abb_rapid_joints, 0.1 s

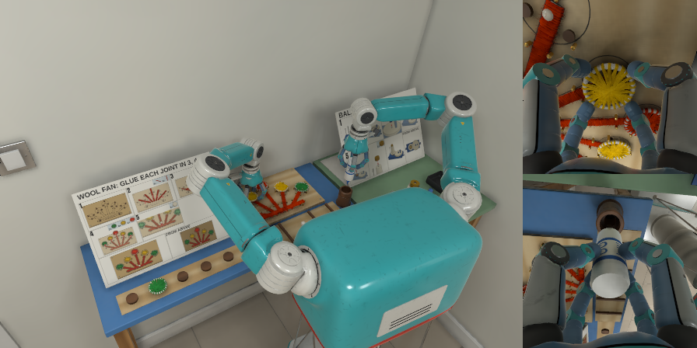R joints 110 62 -81 114 113 -87 -72, 401 -173 983, 0 0 -100, -83 56 0, 26, tips 0 -20 123, 20 0 123, 0 19 123, -20 0 123. L joints 104 41 -103 80 -69 68 101, 538 148 836, 0 0 -100, 67 74 0, 50, tips 0 31 123, 32 0 123, 0 -33 123, -32 0 123. Torso joints 337. Base. Camera -418 555 1834, 69 -32 -65, -41 -91 2
T_ROB_R: MoveAbsJ [109.6,62.2,-81.3,113.6,113.5,-86.9,-72.4], vmax, fine, tool0;
T_ROB_R: g_MoveTo 26.5;
T_ROB_R: Set_thumb [0.0,-20.4,122.6];
T_ROB_R: Set_index [19.9,0.0,123.0];
T_ROB_R: Set_middle [0.0,19.5,123.0];
T_ROB_R: Set_ring [-19.8,0.0,123.0];
T_ROB_L: MoveAbsJ [103.9,40.8,-103.1,80.2,-69.3,68.4,101.1], vmax, fine, tool0;
T_ROB_L: g_MoveTo 50.1;
T_ROB_L: Set_thumb [0.0,31.0,122.8];
T_ROB_L: Set_index [32.3,0.0,122.9];
T_ROB_L: Set_middle [0.0,-32.6,122.8];
T_ROB_L: Set_ring [-31.6,0.0,123.0];
Set_torso [337.3];
Set_base [0.0,0.0,0.0];

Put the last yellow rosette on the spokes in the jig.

T_ROB_R: g_MoveTo 11.8;
T_ROB_R: Set_thumb [0.0,-12.3,119.3];
T_ROB_R: Set_index [3.8,5.0,115.9];
T_ROB_R: Set_middle [0.0,0.6,113.1];
T_ROB_R: Set_ring [-2.9,5.0,115.1];
T_ROB_L: MoveAbsJ [103.3,40.4,-103.3,79.8,-69.7,67.9,101.1], vmax, fine, tool0;
T_ROB_L: g_MoveTo 35.2;
T_ROB_L: Set_thumb [0.0,28.6,121.9];
T_ROB_L: Set_index [28.2,0.0,121.9];
T_ROB_L: Set_middle [0.0,-29.3,121.7];
T_ROB_L: Set_ring [-27.4,0.0,122.0];
Set_base [-0.2,0.0,0.0];
